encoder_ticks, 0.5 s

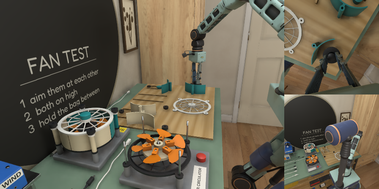R joints 57 48 13 80 -12 53 -82, 417 -445 81, 0 -1 -100, 66 -75 1, 31. Torso joints 355. Base. Camera 321 748 442, 35 -87 -36, -94 -35 -6
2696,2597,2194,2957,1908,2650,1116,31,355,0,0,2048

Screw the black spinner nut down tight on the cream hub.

2691,2439,2277,3101,1891,2680,964,0,355,0,0,2048
